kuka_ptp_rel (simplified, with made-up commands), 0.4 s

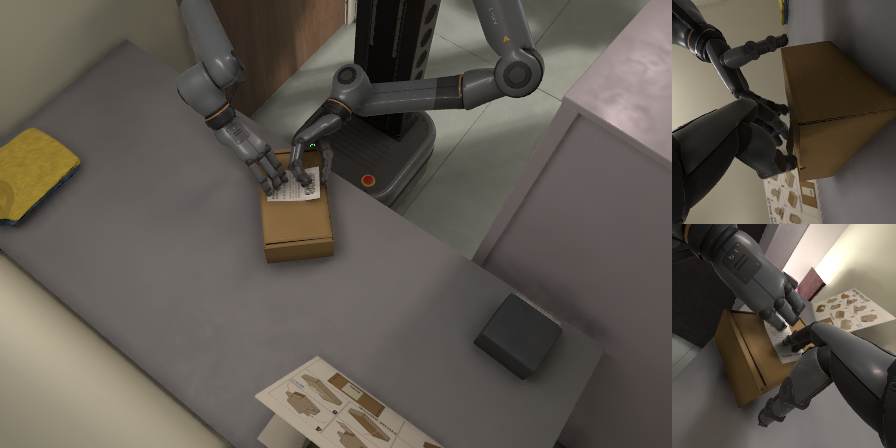R joints 61 32 -69 84 93 -42 -31, 572 85 86, -2 16 -99, 14 98 15, 96, tips 17 -13 122, 29 106 123, 6 108 124, -18 107 121. L joints 19 56 -67 114 -43 -67 44, 533 199 98, 64 61 -47, -75 63 -20, 24, tips 17 -26 123, 25 -67 125, 6 -67 125, -14 -67 121. Torso joints 651. Base. Camera 1022 601 1146, -37 -26 -89, -59 81 1

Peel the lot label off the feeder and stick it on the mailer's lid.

R: PTP_REL {A1 -0.01, A2 -0.01, A3 0.02, A4 -0.05, A5 0.05, A6 -0.02, A7 -0.07}
L: PTP_REL {A1 -0.39, A2 1.33, A3 -0.03, A4 1.11, A5 0.48, A6 0.56, A7 -0.81}
L: GRIP(23.9)
